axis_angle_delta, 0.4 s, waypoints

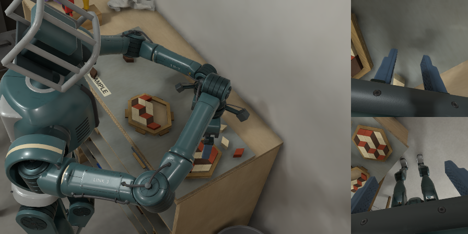R 476 -69 396, 0 0 -100, 0 -100 0, 110. L 493 288 73, -1 0 -100, 23 97 0, 40. Base. Camera 319 -927 1527, 5 63 -77, 100 3 8

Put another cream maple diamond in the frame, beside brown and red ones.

right position: 0.0 0.0 0.0; rotation: 0.69 0.73 -0.01 0.1
left position: 9.3 -2.5 -0.7; rotation: -0.02 -0.05 1.00 5.2
base: 0.0 0.0 0.0
